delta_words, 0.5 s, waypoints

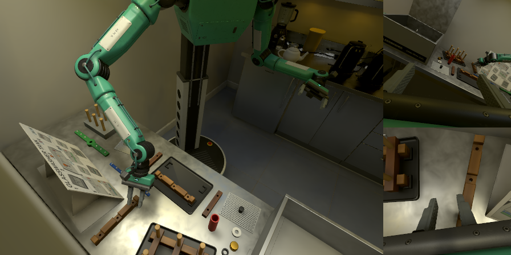R -168 768 386, -13 83 -54, -97 0 24, 34. L 611 531 812, -53 11 -84, -82 -29 49, 110. Base. Camera 848, 5 68 73, 100 -7 0

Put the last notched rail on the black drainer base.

R left 61 near 23 cw 21 L right 0 tipaway 0 B500500500
